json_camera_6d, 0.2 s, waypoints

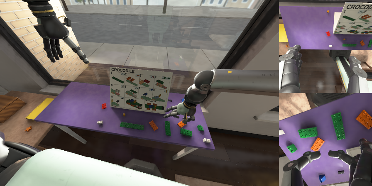R 253 160 580, 1 68 73, -93 -25 25, 18, tips 0 -21 128, 23 91 137, 0 14 130, -23 91 137. L -310 -155 417, 0 68 73, 98 16 -15, 126, tips 0 76 145, 23 -74 147, 0 -74 147, -23 -74 147. Base. Camera 611, 0 -68 -74
{"right": {"position": [0.253, 0.160, 0.580], "rotation": [-0.356, 0.687, -0.633, -0.934, -0.253, 0.251], "gripper": 0.018, "thumb": [0.000, -0.021, 0.128], "index": [0.023, 0.091, 0.137], "middle": [0.000, 0.014, 0.130], "ring": [-0.023, 0.091, 0.137]}, "left": {"position": [-0.310, -0.155, 0.417], "rotation": [0.214, -0.717, 0.664, 0.977, 0.157, -0.146], "gripper": 0.126, "thumb": [0.000, 0.076, 0.145], "index": [0.023, -0.074, 0.147], "middle": [0.000, -0.074, 0.147], "ring": [-0.023, -0.074, 0.147]}, "base": [0.000, 0.000, 0.000]}

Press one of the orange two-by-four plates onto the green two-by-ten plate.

{"right": {"position": [0.269, 0.159, 0.581], "rotation": [-0.367, 0.681, -0.633, -0.930, -0.266, 0.253], "gripper": 0.012, "thumb": [0.000, -0.016, 0.128], "index": [0.023, 0.102, 0.129], "middle": [0.000, 0.013, 0.130], "ring": [-0.023, 0.102, 0.129]}, "left": {"position": [-0.307, -0.156, 0.415], "rotation": [0.214, -0.716, 0.664, 0.977, 0.159, -0.144], "gripper": 0.126, "thumb": [0.000, 0.076, 0.145], "index": [0.023, -0.074, 0.147], "middle": [0.000, -0.074, 0.147], "ring": [-0.023, -0.074, 0.147]}, "base": [0.000, 0.000, 0.000]}
